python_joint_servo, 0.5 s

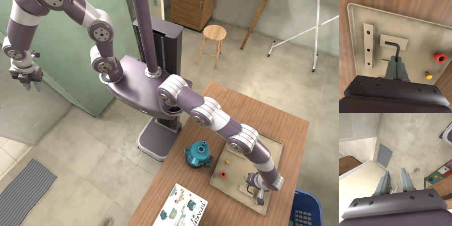R joints 42 -18 37 111 0 25 -79, 326 -428 420, 31 -29 -90, -54 73 -42, 30. L joints 81 91 -7 52 0 43 99, 147 718 60, 0 1 -100, 0 -100 -1, 6. Torso joints 815. Base. Camera 379 370 1004, -38 -24 -89, -49 87 -3
right.servo_j([0.735, -0.320, 0.643, 1.939, -0.008, 0.439, -1.386])
right.gripper.move(0.030)
left.servo_j([1.407, 1.590, -0.115, 0.900, 0.001, 0.758, 1.733])
left.gripper.move(0.006)
torso.move(0.815)
base.move(0.000, 0.000, 0.000)

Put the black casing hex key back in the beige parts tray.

left.servo_j([1.410, 1.652, -0.122, 0.833, 0.001, 0.769, 1.731])
left.gripper.move(0.000)
